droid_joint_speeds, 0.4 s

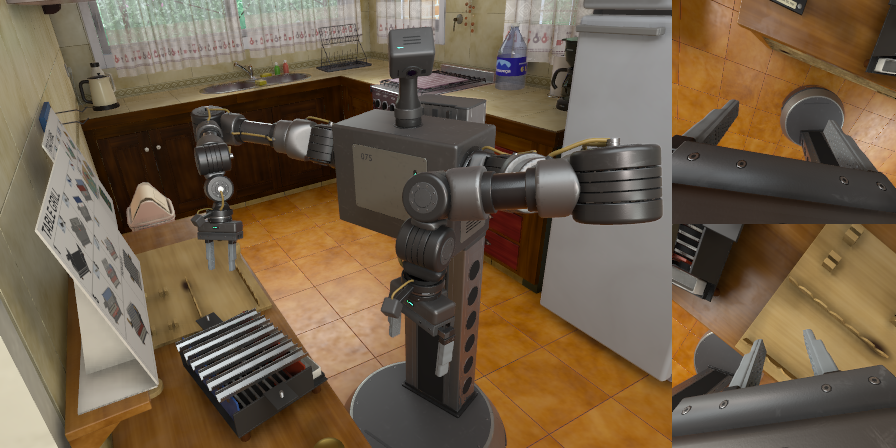R joints 113 71 -116 138 -65 -9 -57, 412 -358 132, 29 18 -94, 52 -86 0, 49. L joints 122 45 -112 132 -73 15 -18, 421 279 204, 5 -4 -100, -23 -97 3, 110. Torso joints 682. Base. Camera 954 646 785, -62 -64 -45, -68 73 -8

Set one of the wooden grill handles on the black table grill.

[0.06, 0.83, 0.10, -0.11, -0.27, 0.42, -1.44, 0.55, 0.00, 0.00, 0.00, 0.00, 0.00, 0.00, 0.00, 0.00, 0.000, 0.000, 0.000, 0.000]
